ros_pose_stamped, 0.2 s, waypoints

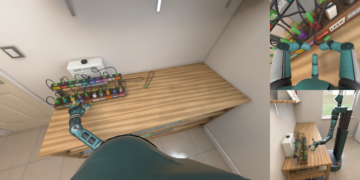R 572 306 65, 83 -1 -56, -53 -37 -76, 30, tips 0 -23 136, 20 12 136, -20 12 136. Base. Camera 104 -18 709, 62 -15 -77, -24 -97 0
pose: {position: {x: 0.5717, y: 0.3057, z: 0.0649}, orientation: {x: -0.731, y: 0.497, z: -0.389, w: 0.259}}
gripper: {position: 0.0300}
thumb: {thumb_x: 0.0000, thumb_y: -0.0232, thumb_z: 0.1365}
index: {index_x: 0.0200, index_y: 0.0115, index_z: 0.1362}
middle: {middle_x: -0.0205, middle_y: 0.0118, middle_z: 0.1360}
base: {forward: 0.0000, left: 0.0000, turn_left: 0.000}

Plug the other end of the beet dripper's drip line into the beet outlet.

pose: {position: {x: 0.5903, y: 0.3052, z: 0.0523}, orientation: {x: -0.728, y: 0.503, z: -0.385, w: 0.262}}
gripper: {position: 0.0313}
thumb: {thumb_x: 0.0000, thumb_y: -0.0228, thumb_z: 0.1365}
index: {index_x: 0.0202, index_y: 0.0113, index_z: 0.1370}
middle: {middle_x: -0.0205, middle_y: 0.0119, middle_z: 0.1359}
base: {forward: 0.0001, left: 0.0000, turn_left: -0.001}
